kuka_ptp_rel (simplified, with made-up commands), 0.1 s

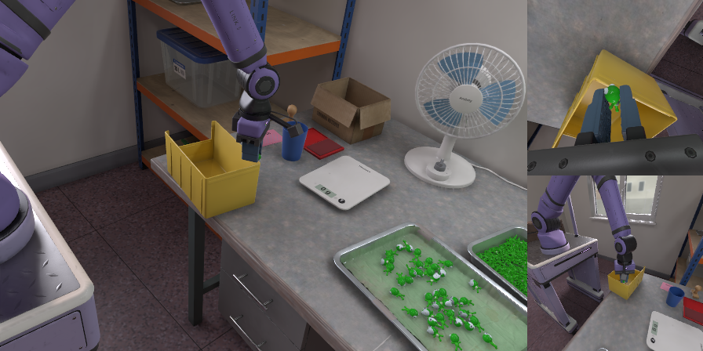R joints -11 45 -13 109 20 27 38, 809 -69 163, 1 -1 -100, -82 -58 0, 14. Camera 206 -763 746, 56 60 -57, 77 -63 9

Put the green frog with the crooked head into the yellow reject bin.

PTP_REL {A1 -2.09, A2 0.22, A3 -1.01, A4 0.19, A5 1.55, A6 0.13, A7 3.93}
GRIP(0.0)
